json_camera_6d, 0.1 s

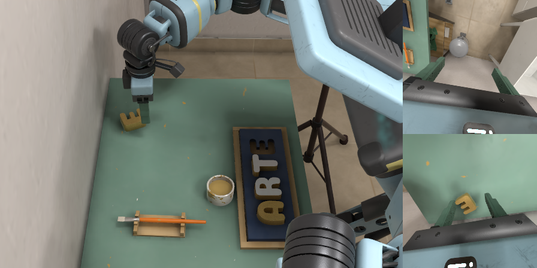R -136 -65 1339, 0 68 74, 6 74 -67, 67. L 111 266 692, -2 68 73, 2 73 -68, 110. Base. Camera 1016, 2 -68 -73
{"right": {"position": [-0.136, -0.065, 1.339], "rotation": [0.998, -0.046, 0.044, 0.064, 0.736, -0.674], "gripper": 0.067}, "left": {"position": [0.111, 0.266, 0.692], "rotation": [1.000, -0.005, 0.029, 0.023, 0.734, -0.679], "gripper": 0.110}, "base": [0.000, 0.000, 0.000]}

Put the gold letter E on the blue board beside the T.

{"right": {"position": [-0.160, -0.072, 1.348], "rotation": [0.955, -0.217, 0.200, 0.295, 0.708, -0.642], "gripper": 0.067}, "left": {"position": [0.111, 0.266, 0.692], "rotation": [1.000, -0.004, 0.029, 0.023, 0.734, -0.679], "gripper": 0.110}, "base": [0.000, 0.000, 0.000]}
